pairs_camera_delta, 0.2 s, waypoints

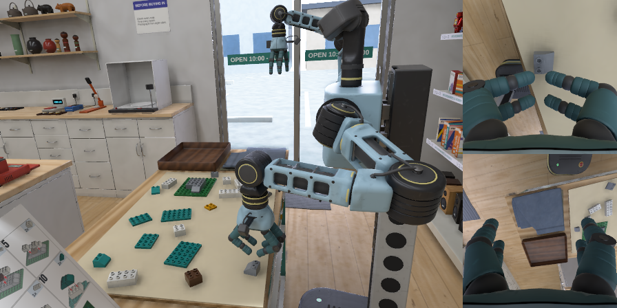R 206 -362 1356, 6 95 31, -39 31 -87, 112, tips 19 -66 131, 19 66 131, -19 66 131, -19 -66 131. L 62 240 761, 5 95 32, -92 -8 39, 11, tips 19 14 109, 19 -14 109, -19 -14 109, -19 14 109. Base. Camera 518, -6 -95 -31

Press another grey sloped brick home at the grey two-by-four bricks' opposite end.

R: position x=+0 y=+0 z=+0 | L: position x=+1 y=+1 z=-2 rotation rx=-0.6 ry=-0.3 rz=-0.4 grip=+1 index index_x=+0 index_y=+1 index_z=-1 middle middle_x=+0 middle_y=+1 middle_z=+0 ring ring_x=+0 ring_y=+0 ring_z=+0 | base forward=+0 left=+0 turn_left=+0.0
